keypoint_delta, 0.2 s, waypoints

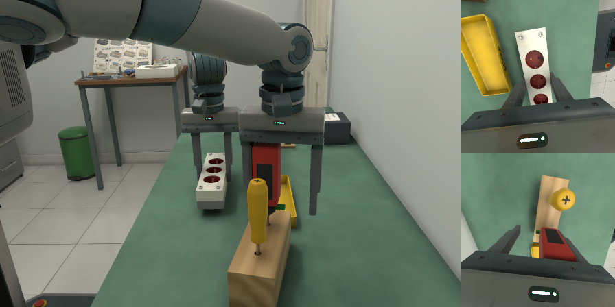R 73 326 576, 0 100 0, -96 0 27, 94. L -56 393 839, 0 100 0, -100 0 5, 58. Base. Camera 443, -2 37 93, 100 4 0

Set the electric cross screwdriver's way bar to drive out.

R494496502501500499501500499 L500499500510500499490500500 B500500500
